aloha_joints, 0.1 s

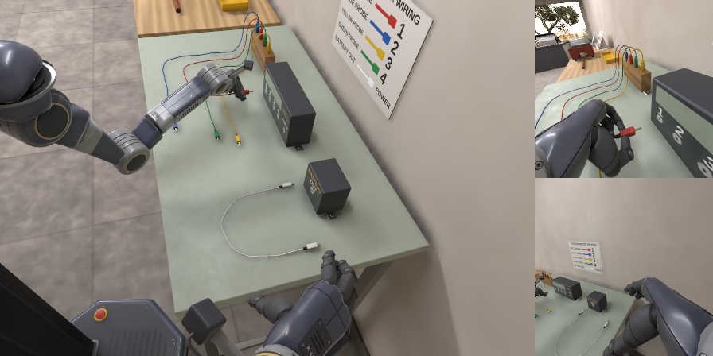R joints 30 59 -25 95 76 -87 22, 520 -84 349, -8 69 -72, 89 38 27, 96, tips 15 -12 123, 21 106 124, 4 106 125, -13 107 122, -28 104 102. L joints 62 36 -19 69 -13 -59 71, 449 699 45, 46 17 -87, 20 -98 -9, 2, tips 19 -34 106, 18 -58 108, 6 -45 63, -10 -43 56, -22 -42 51. Torso joints 615. Base. Camera 446 -270 800, 7 63 -78, 100 -3 7
[1.077, 0.626, -0.328, 1.208, -0.227, -1.028, 1.233, 0.02, 0.019, -0.034, 0.106, 0.018, -0.058, 0.108, 0.006, -0.045, 0.063, -0.010, -0.043, 0.056, -0.022, -0.042, 0.051, 0.515, 1.026, -0.433, 1.662, 1.326, -1.516, 0.389, 1.00, 0.015, -0.012, 0.123, 0.021, 0.106, 0.124, 0.004, 0.106, 0.125, -0.013, 0.107, 0.122, -0.028, 0.104, 0.102, 0.615, 0.000, 0.000, 0.000]

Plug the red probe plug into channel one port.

[1.001, 0.704, -0.322, 1.053, -0.321, -1.000, 1.384, 0.00, 0.019, -0.040, 0.103, 0.021, -0.050, 0.104, 0.006, -0.045, 0.063, -0.011, -0.043, 0.056, -0.022, -0.042, 0.051, 0.516, 1.025, -0.432, 1.664, 1.326, -1.516, 0.390, 1.00, 0.015, -0.012, 0.123, 0.021, 0.106, 0.124, 0.004, 0.106, 0.125, -0.013, 0.107, 0.122, -0.028, 0.104, 0.102, 0.615, 0.000, 0.000, 0.000]
